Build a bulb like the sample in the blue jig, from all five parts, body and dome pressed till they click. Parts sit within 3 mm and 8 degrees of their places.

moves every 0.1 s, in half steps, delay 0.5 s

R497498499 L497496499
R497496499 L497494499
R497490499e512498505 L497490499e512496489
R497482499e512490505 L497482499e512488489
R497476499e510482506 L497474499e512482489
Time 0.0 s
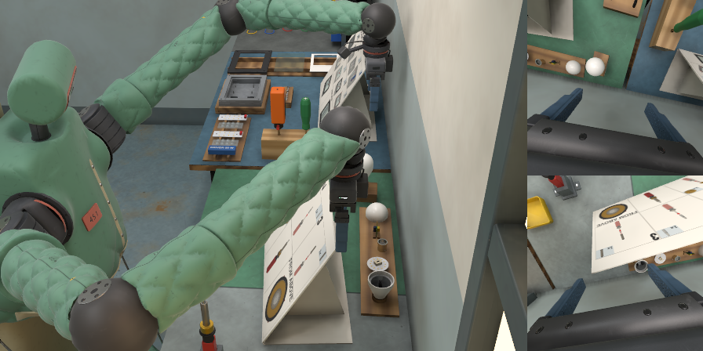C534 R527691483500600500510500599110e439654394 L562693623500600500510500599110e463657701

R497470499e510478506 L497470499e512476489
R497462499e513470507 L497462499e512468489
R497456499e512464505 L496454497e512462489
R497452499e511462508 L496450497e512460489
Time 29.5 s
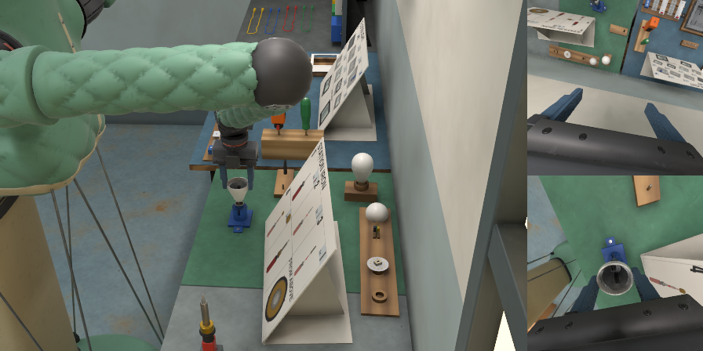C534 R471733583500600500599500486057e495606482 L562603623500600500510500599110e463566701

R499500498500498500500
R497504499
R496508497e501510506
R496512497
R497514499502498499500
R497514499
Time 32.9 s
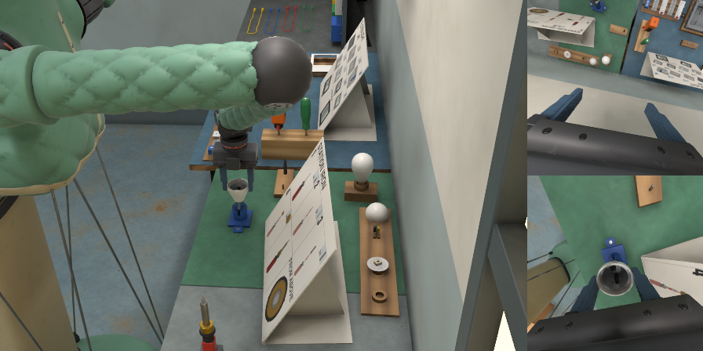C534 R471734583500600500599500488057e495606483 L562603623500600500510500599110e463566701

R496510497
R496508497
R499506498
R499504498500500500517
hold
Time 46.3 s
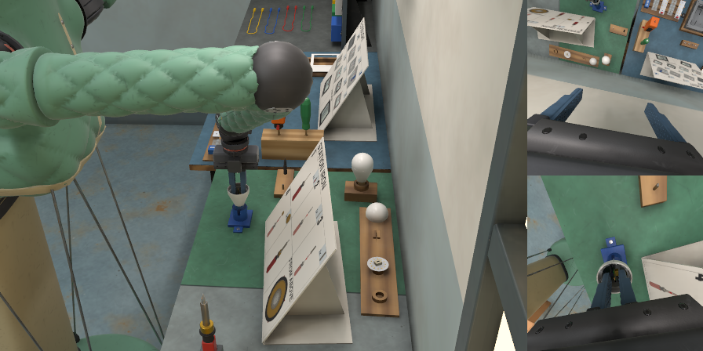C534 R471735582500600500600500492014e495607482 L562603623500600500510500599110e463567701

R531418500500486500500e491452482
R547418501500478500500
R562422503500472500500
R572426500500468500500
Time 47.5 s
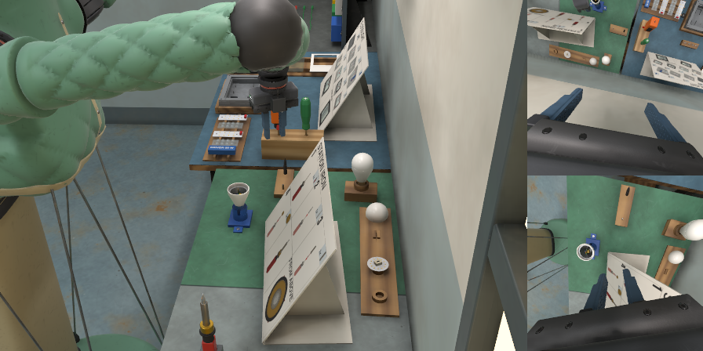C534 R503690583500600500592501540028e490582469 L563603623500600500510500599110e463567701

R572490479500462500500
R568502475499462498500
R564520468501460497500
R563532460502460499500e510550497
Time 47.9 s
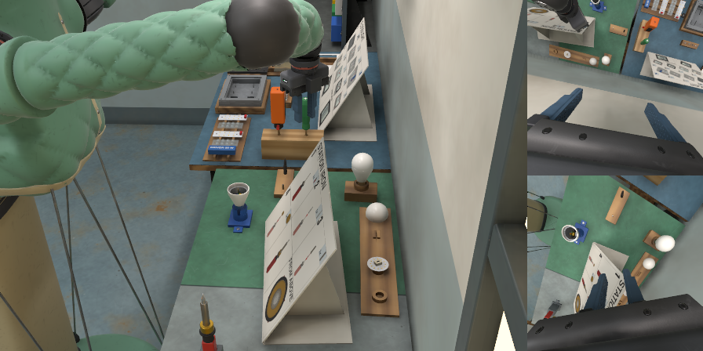C534 R519682582500600500578500562028e489582467 L562603623500600500510500599110e463567701

R557548453500462500500
R554558451499462498500
R549568446499462498500
R545570444501462497500
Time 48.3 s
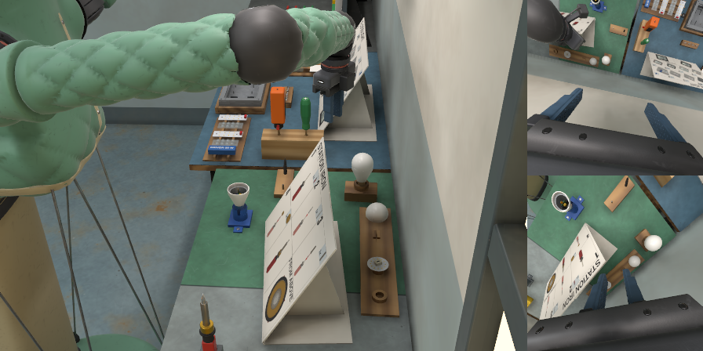C534 R535683577500600500556500583028e490588464 L563603623500600500510500599110e463567701

R536576437502462499500
R529576434500462500500e501560488
R522574433499462498500
R514574430499462498500
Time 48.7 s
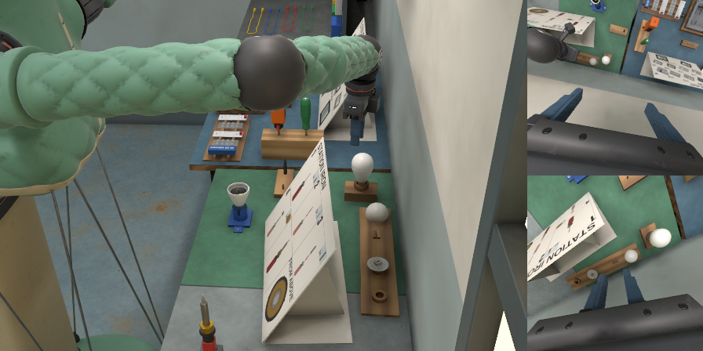C534 R549698565500600500526500597028e491598460 L562603623500600500510500599110e463566701

R506576423500462500500
R499578422500462500500
R495576428501466497500
R494576438501470497500
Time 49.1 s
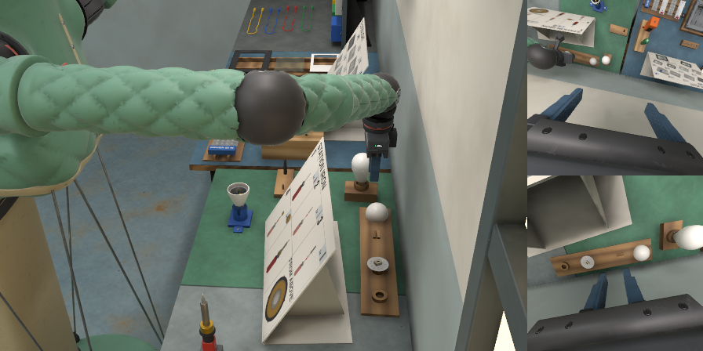C534 R555713553500600500501500600028e490609454 L562603623500600500510500599110e463567701

R494572452500476500500
R494562465500484500500e499546507
R495544480500492500500
R496526488499496498500
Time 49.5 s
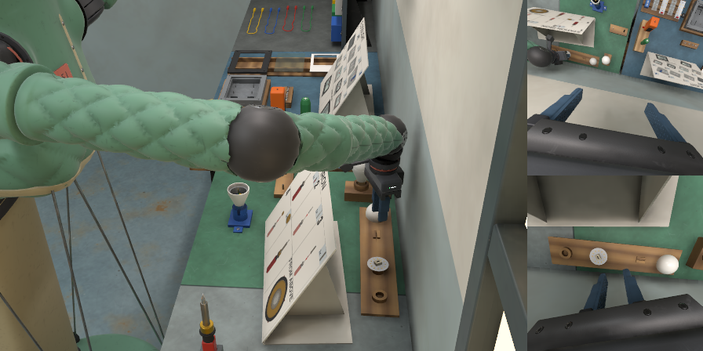C534 R556733535500600500470500595028e487620444 L562603623500600500510500599110e463567701

R496512496
hold
R499496498
hold
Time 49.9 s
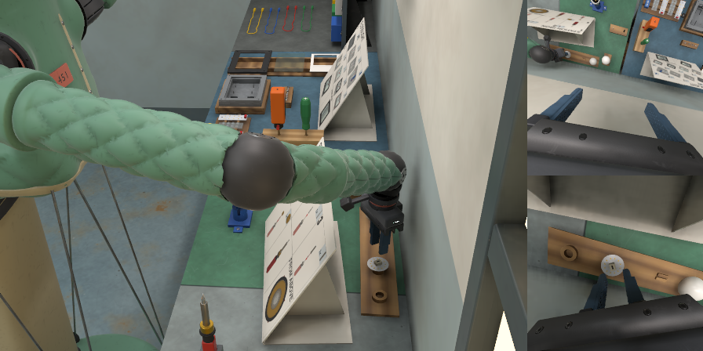C534 R556744529500600500460500592028e485627442 L563603623500600500510500599110e463567701

R497498499
R497500499
R497504499
R499510498
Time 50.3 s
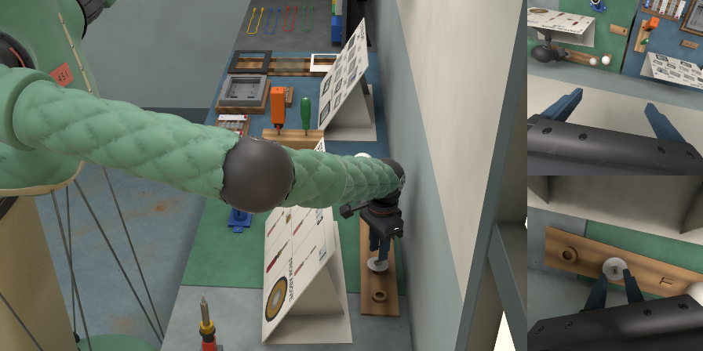C534 R555746528500600500460500591028e485628442 L562603623500600500510500599110e463567701

R499516498
R498520496
R498518496
R498512496
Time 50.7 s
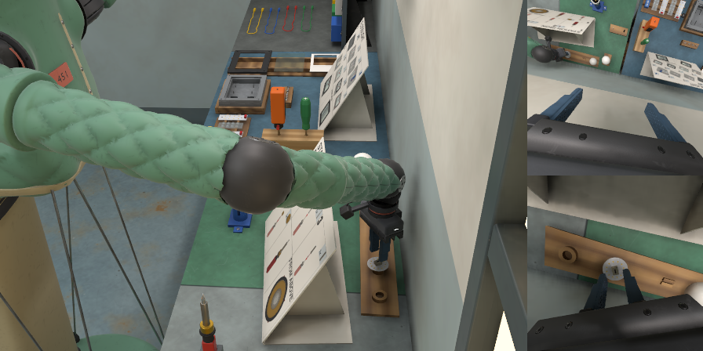C534 R555748528500600500460500592028e485628442 L562603623500600500510500599110e463567701

R497508499
R497502499
hold
R499496498500502500472
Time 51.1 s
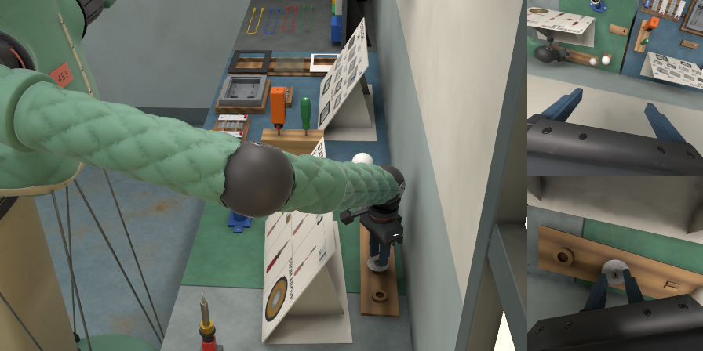C534 R556752528500600500460500592028e485631443 L562603623500600500510500599110e463567701

hold
R497496499500500500500
hold
hold
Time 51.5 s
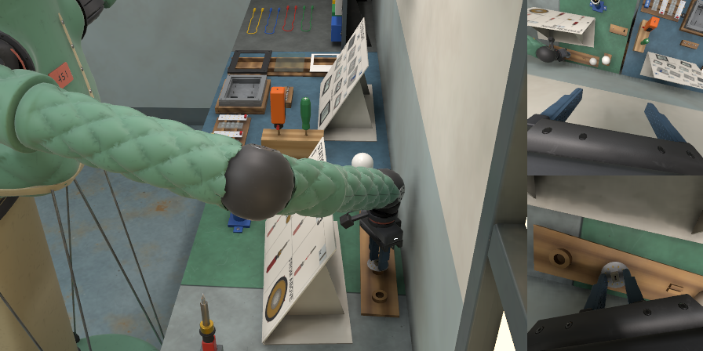C534 R556753528500600500460500592028e485632443 L562603623500600500510500599110e463567701

hold
hold
hold
R496488497
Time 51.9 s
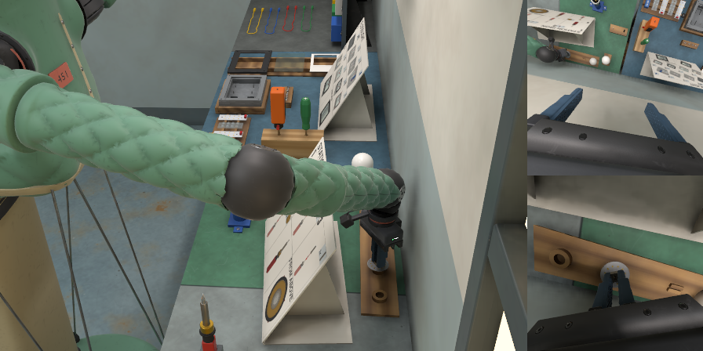C534 R556753528500600500460500592011e485632443 L562603623500600500510500599110e463567701

R497476499
R499458503500498500500
R499442507
R500424518500494500500
R500414531500492500500
R499408543500488500500e513462529
R497408551501484502500e516462537
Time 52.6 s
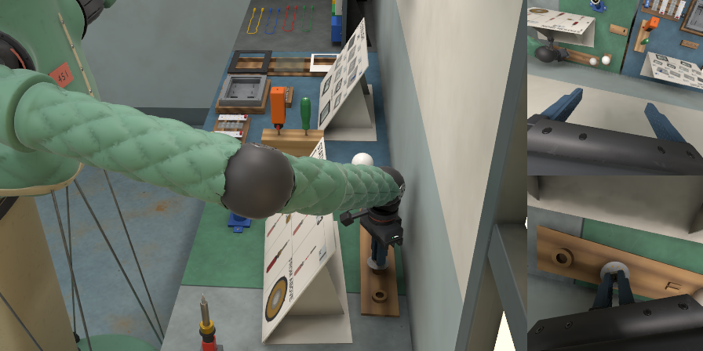C534 R556749529500600500460500592011e485629442 L562603623500600500510500599110e463567701

R489406555501482502500
R479408551500482500500
R470402547500482500500
R460406540500482500500
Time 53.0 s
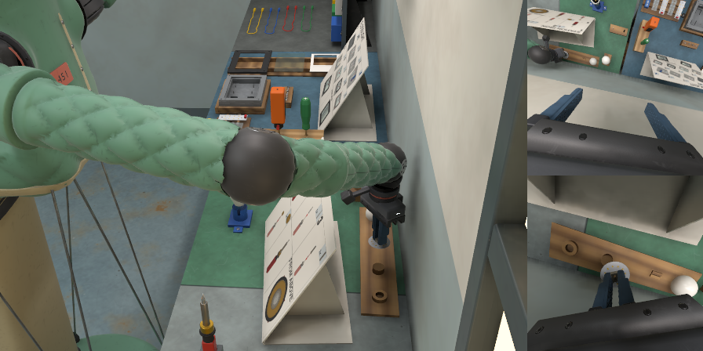C534 R556733534500600500456500590011e486620443 L562603623500600500510500599110e463566702

R452402538500480500500e503458514
R448404535500480500500e502452517
R445408532501482502500
R438410533501482502500
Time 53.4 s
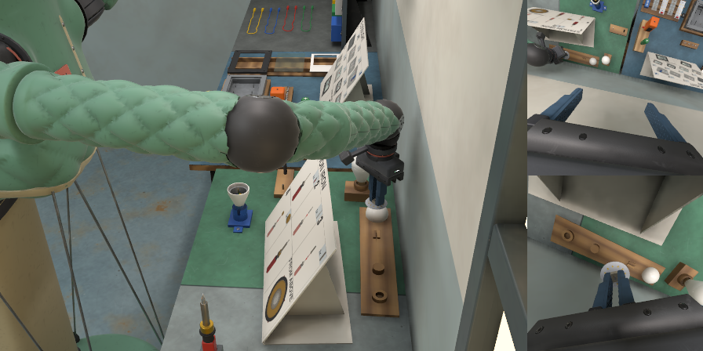C534 R552711547500600500442500582011e488608447 L563603623500600500510500599110e463567701

R435414531500480500500
R429422531500478500500
R420440533501476502500e500476513
R411456536499474503500e504480521
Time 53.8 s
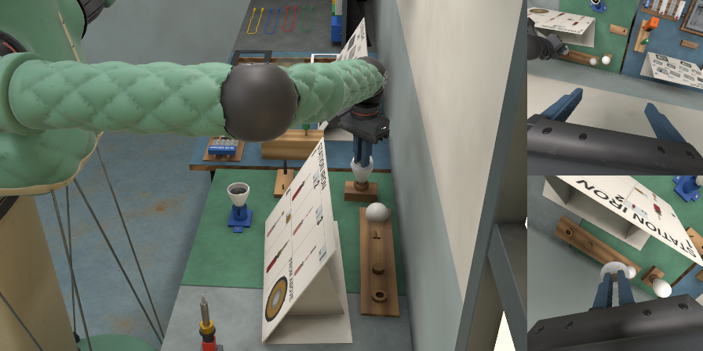C534 R543693554501600500432501573011e486596447 L562603623500600500510500599110e463567701

R409482537500474500500e507494523
R408508535500472500500e511510526
R411536532501474502500e515526530
R415554527501476502500
